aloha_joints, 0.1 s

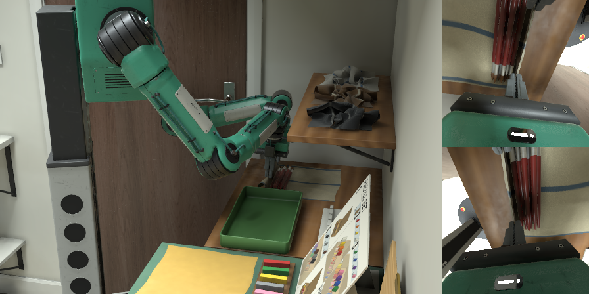R joints 33 4 -57 81 33 -97 -13, 509 39 848, -7 2 -100, 93 -36 -7, 2. L joints 19 -1 -13 86 3 -107 -98, 562 161 851, -6 2 -100, -93 36 6, 2. Torso joints 802. Base. Camera 113 -1744 1629, 12 93 -35, 99 -13 -1
[0.327, -0.012, -0.231, 1.496, 0.058, -1.875, -1.702, 0.02, 0.577, 0.072, -0.990, 1.409, 0.581, -1.699, -0.235, 0.02, 0.802, 0.000, 0.000, 0.000]

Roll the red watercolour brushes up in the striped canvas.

[0.372, -0.023, -0.237, 1.431, 0.054, -1.893, -1.697, 0.05, 0.596, 0.069, -0.964, 1.370, 0.621, -1.702, -0.270, 0.05, 0.802, 0.000, 0.000, 0.000]
